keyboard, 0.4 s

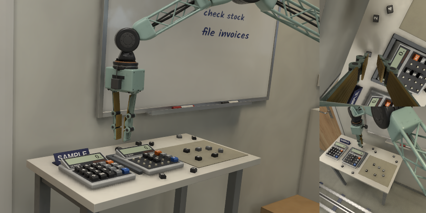R -107 378 1412, 2 100 -1, 86 -2 -51, 28. Base. Camera 1248, 1 19 98, 100 -8 0

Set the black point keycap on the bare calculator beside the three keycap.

> a8 f16 w8 e4
